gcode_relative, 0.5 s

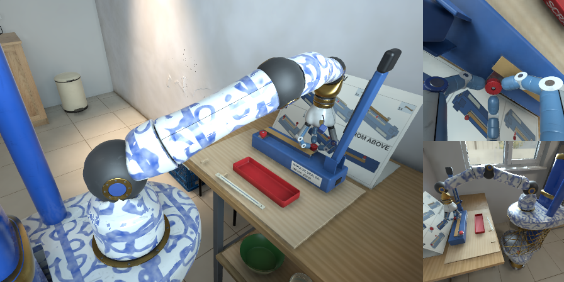R 674 -10 845, 0 0 -100, -13 99 0, 28, tips 0 -22 132, 19 11 132, -19 11 132. Base. Camera -44 -425 1355, 50 68 -54, 80 -60 -1

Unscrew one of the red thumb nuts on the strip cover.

G91 G1 X0.2 Y0.1 Z1.0 A0.0 B-0.1 C-63.3 S28.6
